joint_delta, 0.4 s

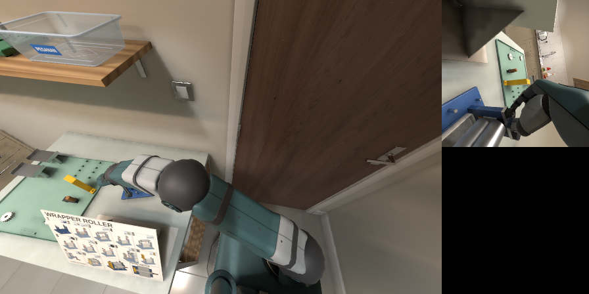R joints -80 51 77 5 -46, 202 726 158, 48 23 -85, -43 90 0, 7, tips 13 32 124, 17 64 125, 6 43 71. Torso joints 660. Base. Camera 12 189 803, 59 13 -80, 21 -98 0

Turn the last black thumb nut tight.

R518534395653776493t508530486i504469486m500500495 B500500500
